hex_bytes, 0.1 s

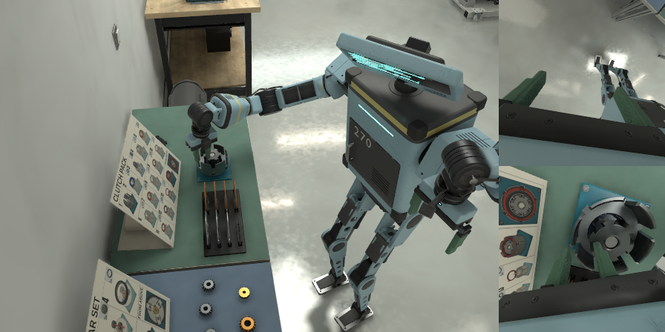R -195 1120 1145, -6 100 -2, 82 6 58, 37. L 404 772 553, 0 100 0, -43 0 90, 110. Base. Camera 1217, -1 71 70, 100 1 0

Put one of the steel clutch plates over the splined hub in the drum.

77D8447B68A88707F7A30800800800800800800000800800800
